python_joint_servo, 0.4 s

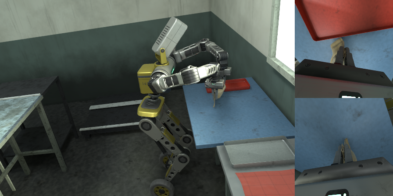R joints 117 32 -112 110 -70 76 -6, 395 -102 84, 1 0 -100, -98 22 -1, 7. L joints 103 30 -97 98 -79 88 -35, 442 98 83, 0 0 -100, 98 -21 0, 7. Torso joints 336. Base. Camera 465 -1599 897, -30 84 -46, 95 26 -15
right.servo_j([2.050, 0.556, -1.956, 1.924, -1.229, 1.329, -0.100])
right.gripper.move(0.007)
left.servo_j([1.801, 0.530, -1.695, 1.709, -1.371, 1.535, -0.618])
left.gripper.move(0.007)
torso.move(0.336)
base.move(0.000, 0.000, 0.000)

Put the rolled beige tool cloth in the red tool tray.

right.servo_j([2.105, 0.314, -1.959, 1.802, -1.106, 1.276, 0.527])
right.gripper.move(0.005)
left.servo_j([1.762, 0.391, -1.666, 1.233, -1.397, 1.612, -1.514])
left.gripper.move(0.004)
